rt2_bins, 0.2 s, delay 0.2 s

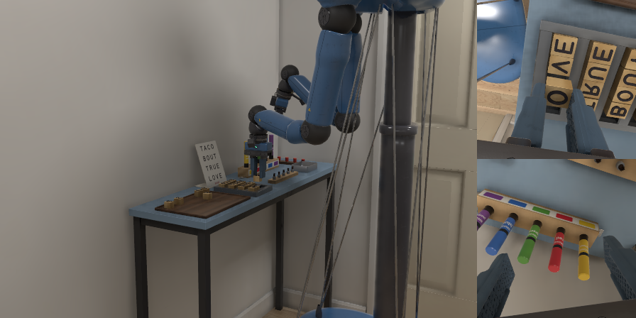R 372 -358 224, 29 -14 -95, -13 97 -19, 94. L 380 -54 71, 0 1 -100, 96 -28 0, 25. Base. Camera -67 2035 531, 24 -95 -18, -97 -24 0

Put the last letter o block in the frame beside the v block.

0 128 128 128 128 128 128 0 128 128 128 128 128 128 255 128 128 128
